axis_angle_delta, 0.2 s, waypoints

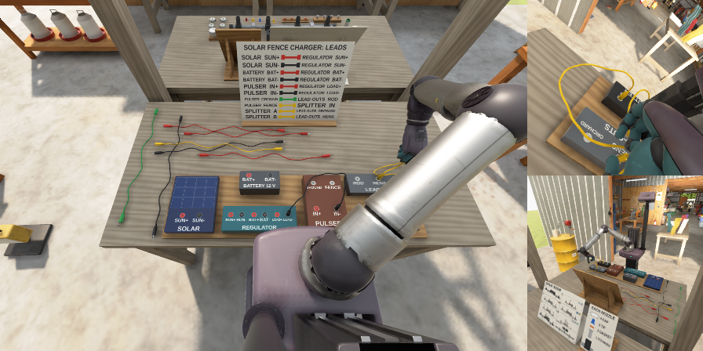R 422 -348 984, 0 0 -100, -100 -4 0, 12, tips 17 28 106, 18 67 108, 6 44 75, -10 40 67, -21 39 60. Base. Head 0 62. Camera 6 154 1642, 47 0 -88, 0 -100 0

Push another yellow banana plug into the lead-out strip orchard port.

position: -0.1 0.2 0.1; rotation: -0.59 -0.39 0.71 0.1; gripper: 1.2; thumb: 0.0 0.0 0.0; index: 0.0 -0.1 0.0; middle: 0.0 0.0 0.0; ring: 0.0 0.0 0.0; little: 0.0 0.0 0.0
base: 0.9 -2.1 0.0
